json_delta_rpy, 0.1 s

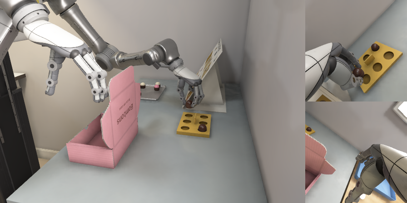R 491 -277 268, 0 0 -100, 100 0 0, 104, tips 9 -10 133, 25 112 135, 7 113 135, -11 113 131. L 684 188 71, 4 -1 -100, -96 26 -4, 22, tips 15 -31 134, 26 -69 136, 7 -69 135, -11 -46 60. Base. Camera 773 -688 431, -25 89 -38, 97 26 -2

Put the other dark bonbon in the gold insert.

{"left": {"position": {"x": 0.0, "y": 0.0, "z": -2.5}, "grip": 0.07}}
